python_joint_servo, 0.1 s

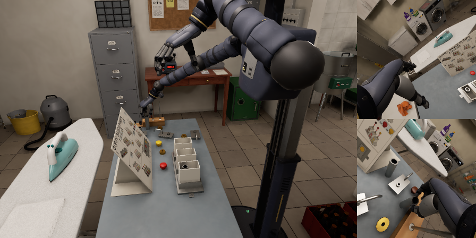R joints 45 49 -68 38 118 -32 -57, 589 -501 102, 0 0 -100, 96 28 0, 11, tips 15 29 124, 16 65 125, 7 44 70, -10 40 62, -21 39 56. L joints 111 60 -73 125 86 -97 64, 442 218 611, 0 0 -100, -100 0 0, 96, tips 15 12 123, 21 -106 124, 4 -106 125, -13 -107 122, -28 -104 102. Torso joints 933. Base. Camera 514 927 807, -9 -88 -46, -99 11 -2
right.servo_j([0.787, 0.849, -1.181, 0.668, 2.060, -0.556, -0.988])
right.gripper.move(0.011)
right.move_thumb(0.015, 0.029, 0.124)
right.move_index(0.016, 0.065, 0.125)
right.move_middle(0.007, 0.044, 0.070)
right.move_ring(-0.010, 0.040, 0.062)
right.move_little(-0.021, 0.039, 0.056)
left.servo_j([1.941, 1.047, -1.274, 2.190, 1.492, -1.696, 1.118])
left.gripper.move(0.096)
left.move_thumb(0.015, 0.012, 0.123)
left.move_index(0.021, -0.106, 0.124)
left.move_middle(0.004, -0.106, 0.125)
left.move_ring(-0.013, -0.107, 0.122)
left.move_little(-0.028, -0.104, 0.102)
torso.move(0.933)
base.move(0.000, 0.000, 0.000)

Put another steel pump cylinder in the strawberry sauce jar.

right.servo_j([0.825, 0.909, -1.270, 0.770, 2.066, -0.530, -0.915])
right.gripper.move(0.000)
right.move_thumb(0.017, 0.049, 0.118)
right.move_index(0.018, 0.047, 0.119)
right.move_middle(0.007, 0.044, 0.067)
right.move_ring(-0.010, 0.040, 0.059)
right.move_little(-0.021, 0.039, 0.054)
left.servo_j([1.941, 1.049, -1.274, 2.192, 1.493, -1.696, 1.119])
